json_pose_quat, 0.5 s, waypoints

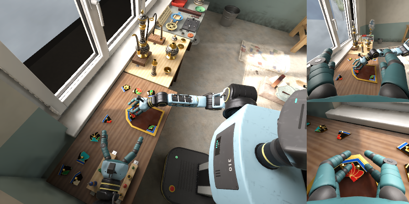R 549 -246 45, 81 18 -56, 21 -98 -2, 29, tips 19 -23 131, 19 22 131, -19 24 131, -19 -22 131. L 475 21 339, 10 -99 -7, -99 -9 -8, 112, tips 19 66 131, 19 -66 131, -19 -66 131, -19 66 131. Base. Camera 362 142 869, 7 -49 -87, -97 -23 6
{"right": {"position": [0.549, -0.246, 0.045], "rotation": [0.056, -0.879, -0.089, -0.465], "gripper": 0.029, "thumb": [0.019, -0.023, 0.131], "index": [0.019, 0.022, 0.131], "middle": [-0.019, 0.024, 0.131], "ring": [-0.019, -0.022, 0.131]}, "left": {"position": [0.475, 0.021, 0.339], "rotation": [0.437, 0.523, -0.512, 0.523], "gripper": 0.112, "thumb": [0.019, 0.066, 0.131], "index": [0.019, -0.066, 0.131], "middle": [-0.019, -0.066, 0.131], "ring": [-0.019, 0.066, 0.131]}, "base": [0.000, 0.000, 0.000]}

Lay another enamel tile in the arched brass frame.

{"right": {"position": [0.620, -0.198, 0.085], "rotation": [0.089, -0.869, -0.161, -0.459], "index": [0.019, 0.023, 0.131], "middle": [-0.019, 0.023, 0.131]}, "left": {"rotation": [0.437, 0.522, -0.512, 0.524]}}
